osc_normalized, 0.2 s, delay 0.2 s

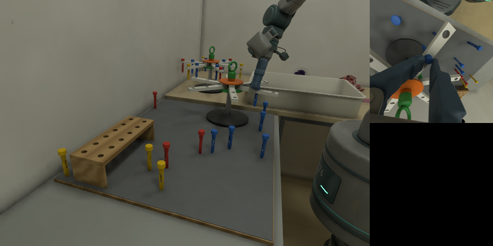R 374 -254 180, 19 28 -94, 8 95 30, 17. Base. Camera 485 648 409, 15 -90 -41, -98 -18 3

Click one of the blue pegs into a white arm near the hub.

[0.000, 0.000, 0.000, 0.000, 0.000, 0.000, 0.38, 0.000, 0.000, 0.000]
